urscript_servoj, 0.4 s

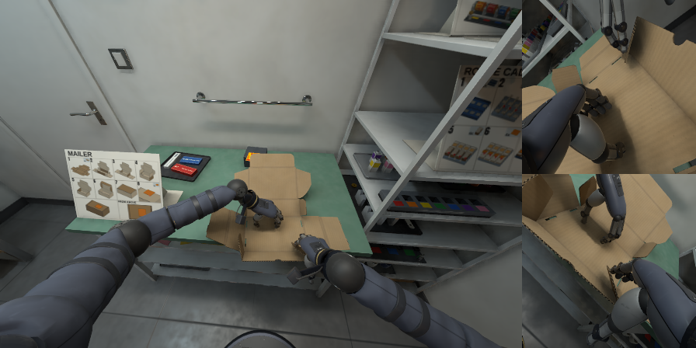R joints 16 41 -52 134 10 -82 50, 379 -114 851, 0 0 -100, 97 26 0, 96, tips 15 -12 123, 21 108 123, 4 107 125, -13 107 122, -28 105 102. L joints 52 25 -69 80 80 -57 -43, 521 16 817, 1 -1 -100, -9 100 -1, 59, tips 16 -10 124, 21 -85 125, 4 -84 125, -13 -86 122, -28 -88 109. Torso joints 722. Base. Head 5 42. Camera 131 7 1441, 74 6 -67, 9 -100 0
servoj([0.2792, 0.7156, -0.9140, 2.3430, 0.1778, -1.4240, 0.8730]) # right
rq_move(0) # right
set_thumb([0.015, -0.012, 0.123]) # right
set_index([0.021, 0.108, 0.123]) # right
set_middle([0.004, 0.107, 0.125]) # right
set_ring([-0.013, 0.107, 0.122]) # right
set_little([-0.028, 0.105, 0.102]) # right
servoj([0.9016, 0.4356, -1.1986, 1.4012, 1.4008, -1.0007, -0.7554]) # left
rq_move(97) # left
set_thumb([0.016, -0.010, 0.124]) # left
set_index([0.021, -0.085, 0.125]) # left
set_middle([0.004, -0.084, 0.125]) # left
set_ring([-0.013, -0.086, 0.122]) # left
set_little([-0.028, -0.088, 0.109]) # left
set_torso([0.722])
set_base([0.000, 0.000, 0.0000])
set_head([0.0854, 0.7297])

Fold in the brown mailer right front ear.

servoj([0.3256, 0.8192, -0.8354, 2.3051, 0.3110, -1.2761, 0.7933]) # right
rq_move(27) # right
set_thumb([0.015, -0.001, 0.124]) # right
set_index([0.021, 0.106, 0.124]) # right
set_middle([0.004, 0.095, 0.125]) # right
set_ring([-0.013, 0.095, 0.122]) # right
set_little([-0.027, 0.096, 0.107]) # right
servoj([0.8892, 0.4292, -1.2043, 1.3747, 1.4036, -0.9952, -0.7760]) # left
rq_move(93) # left
set_thumb([0.015, -0.009, 0.124]) # left
set_middle([0.004, -0.086, 0.126]) # left
set_little([-0.027, -0.088, 0.109]) # left
set_base([0.000, 0.000, -0.0002])
